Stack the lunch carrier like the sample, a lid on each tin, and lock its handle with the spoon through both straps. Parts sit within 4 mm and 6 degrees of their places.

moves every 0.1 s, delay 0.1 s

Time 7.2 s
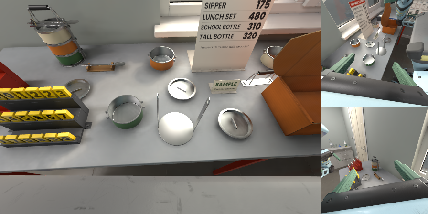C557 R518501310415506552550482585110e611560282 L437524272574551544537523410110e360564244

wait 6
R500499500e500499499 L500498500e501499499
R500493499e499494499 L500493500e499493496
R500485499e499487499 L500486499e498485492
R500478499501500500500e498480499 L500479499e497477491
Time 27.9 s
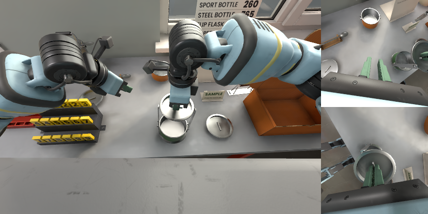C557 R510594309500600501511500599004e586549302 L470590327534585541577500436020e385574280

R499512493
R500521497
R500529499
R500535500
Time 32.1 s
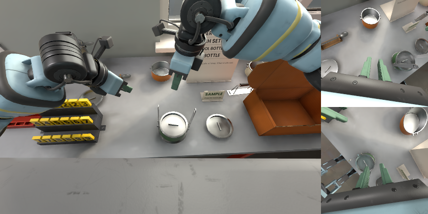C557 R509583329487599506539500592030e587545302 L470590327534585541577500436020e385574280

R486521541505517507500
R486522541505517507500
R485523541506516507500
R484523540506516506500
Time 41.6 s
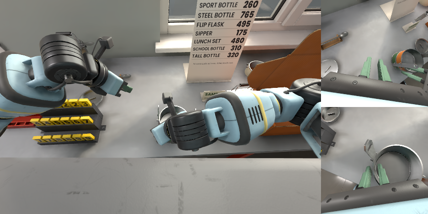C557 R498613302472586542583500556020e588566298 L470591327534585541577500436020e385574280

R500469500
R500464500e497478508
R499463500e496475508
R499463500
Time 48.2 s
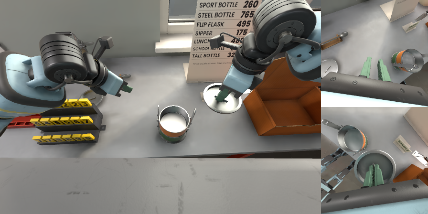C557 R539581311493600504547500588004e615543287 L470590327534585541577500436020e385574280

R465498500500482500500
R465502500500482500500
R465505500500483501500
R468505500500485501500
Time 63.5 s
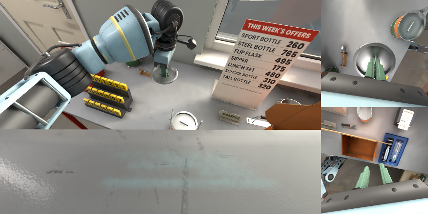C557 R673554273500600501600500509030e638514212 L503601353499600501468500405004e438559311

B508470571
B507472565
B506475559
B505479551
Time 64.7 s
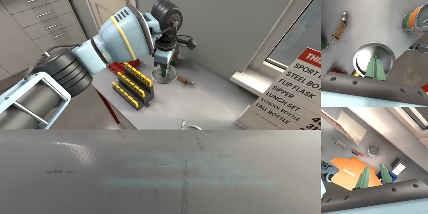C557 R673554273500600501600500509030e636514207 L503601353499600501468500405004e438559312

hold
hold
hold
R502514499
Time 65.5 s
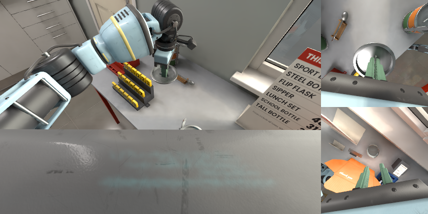C557 R675568272500600501600500506030e636517205 L503601353499600501468500405004e438559312

R509548495500502499500
R509549495500502499500
R508549495500502500500e505513504
R508548496500502500500e506514506
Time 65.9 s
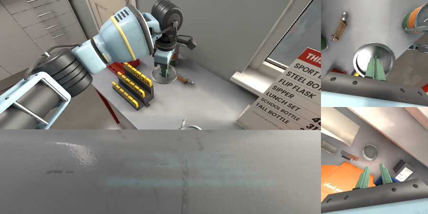C557 R679590270500600500600500503030e638521206 L503601353499600501468500405004e438559312

R507548496e506513508
R506549497500501499500
R505549498
R503549498
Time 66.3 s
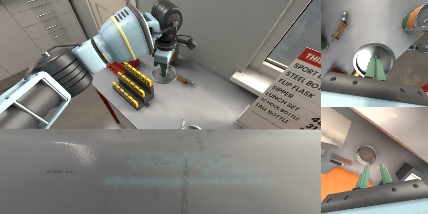C557 R682612269500600500600500501030e641527212 L503601353499600501468500405004e438559312

R502548498
R502542498
R501533499
R500518500
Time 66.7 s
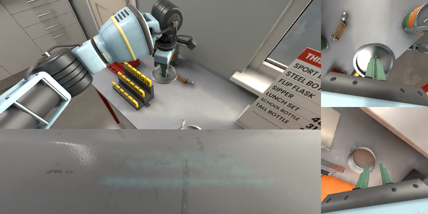C557 R683632268500600500600500501030e643534219 L503601353499600501468500405004e438559312

R500506500
hold
hold
R499510502500499500500
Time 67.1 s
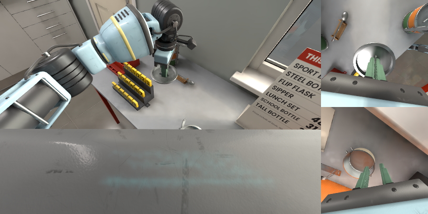C557 R683635268501600501600499501030e644534220 L503601353499600501468500405004e438559312

R499521503
R500525502
R500524501
R500519501
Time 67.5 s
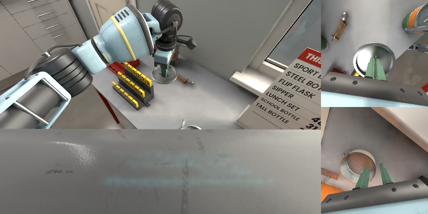C557 R683643269500600500600500502030e644539225 L503601353499600501468500405004e438559312

R500514500
R500508499
hold
hold
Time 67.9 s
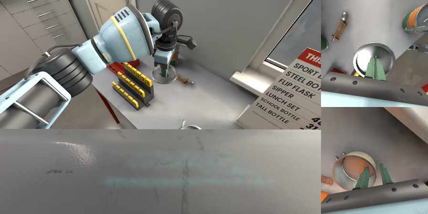C557 R683649269500600500600500502030e645541227 L503601353499600501468500405004e438559312

R500499500500499500470
hold
hold
hold
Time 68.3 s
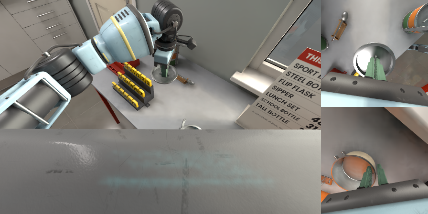C557 R683649269500600500600500503004e645541227 L503601353499600501468500405004e438559312

hold
hold
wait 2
R500491500
R500480500
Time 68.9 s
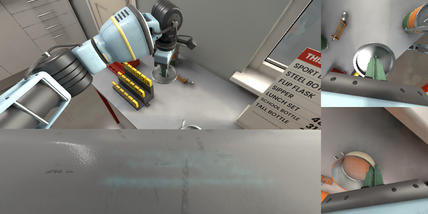C557 R683648269500600500600500503003e644540226 L503601353499600501468500405004e438559312

R499471500e498489482
R497466500500501501500
R494460499
R490453500
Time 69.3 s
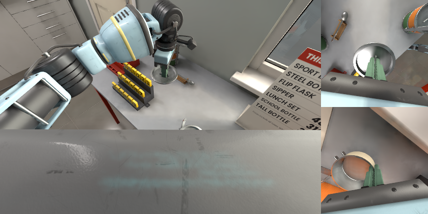C557 R682635268500600500600500502003e643533217 L503601353499600501468500405004e438559312

R486451500
R482452501
R479454503
R476456504e491486481
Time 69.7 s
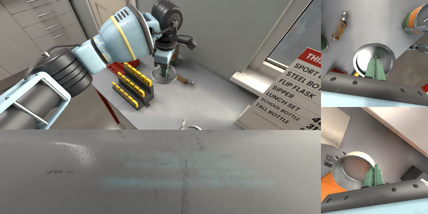C557 R676613268501600500600499502003e639523208 L503601353499600501468500405004e438559312

R474457507
R473459509
R474464509
R478471508
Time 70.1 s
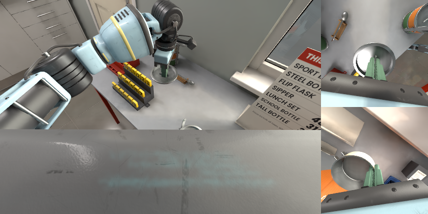C557 R664595271501600500600499502003e636518202 L503601353499600501468500405004e438559312

R487483504
hold
R500500501
hold
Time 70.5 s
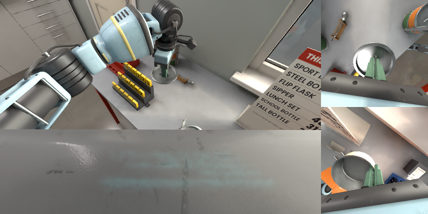C557 R659588273500600500600500502003e635517201 L503601353499600501468500405004e438559312

hold
hold
Re501507497
Re503515495
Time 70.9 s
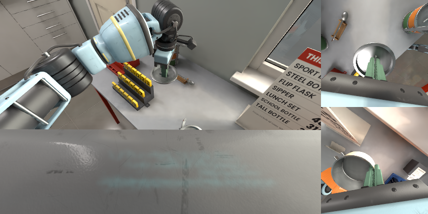C557 R660588273500600500600500502003e635518201 L503601353499600501468500405004e438559312

Re504519496
Re503520495
Re503520496
R499500500e503519497
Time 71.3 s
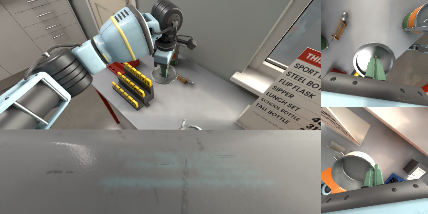C557 R659589273500600500600500502003e637527199 L503601353499600501468500405004e438559312

Re502519497
Re502519499
Re502519500
Re502519500
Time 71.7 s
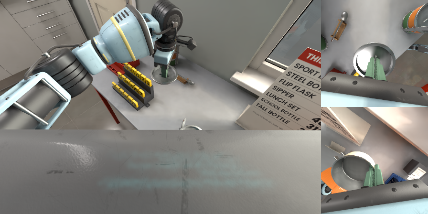C557 R659588273500600500600500502003e638535198 L503601353499600501468500405004e438559312

Re502518502
Re501516501
hold
hold
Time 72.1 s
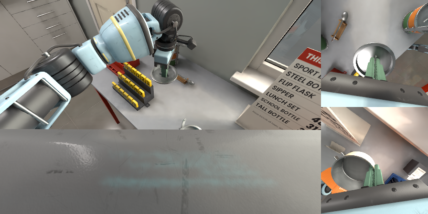C557 R659589273500600500600500502003e638541199 L503601353499600501468500405004e438559312

R490488509500498501500
R480477519500497500500
R472473527500496500500
R468475533500495500500e510501531
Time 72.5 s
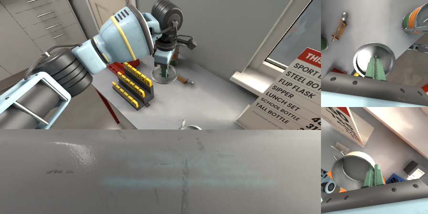C557 R652581280500600501600500506003e640540205 L503601353499600501468500405004e438559312

R466481537500495500500e510502538
R464487539500495501500
R462492540500495501500
R461495539500495500500
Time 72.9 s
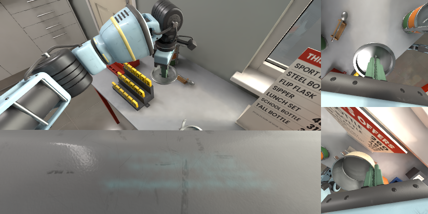C557 R636574296500600500599500514003e644540222 L503601353499600501468500405004e438559312

R459499536500495500500
R457500533501495500500
R454499529501495501500
R451499524500495501500
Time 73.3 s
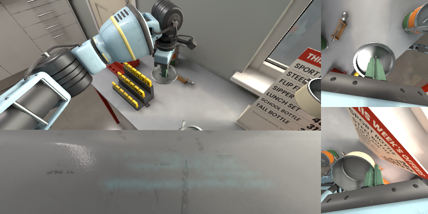C557 R617574311500600501598500521003e644540241 L503601353499600501468500405004e438559312

R448499517500495500500
R446501510500495500500e492497534
R447507501500495501500
R449513494500495501500
